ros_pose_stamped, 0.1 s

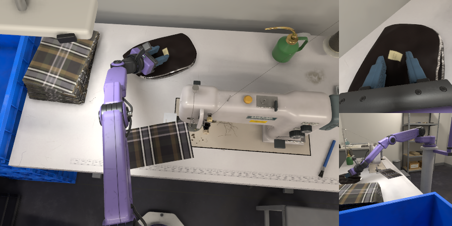R 758 23 28, 63 -57 -53, -67 -74 0, 42. Camera 198 -70 977, 32 4 -95, 8 -100 -1
pose: {position: {x: 0.7576, y: 0.0228, z: 0.0280}, orientation: {x: 0.815, y: -0.315, z: 0.453, w: 0.174}}
gripper: {position: 0.0419}

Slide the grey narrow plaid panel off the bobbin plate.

pose: {position: {x: 0.7575, y: 0.0225, z: 0.0279}, orientation: {x: 0.816, y: -0.315, z: 0.453, w: 0.173}}
gripper: {position: 0.0491}
